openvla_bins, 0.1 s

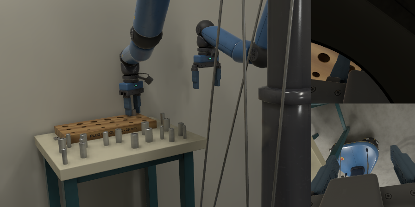R 211 -78 1492, 5 98 19, 90 -13 42, 94. L -93 32 1488, 5 98 19, 66 -18 73, 41. Base. Camera 358, -5 -98 -19

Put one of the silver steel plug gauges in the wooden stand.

128 128 128 128 128 128 255 128 126 128 128 128 128 116 128 128 128
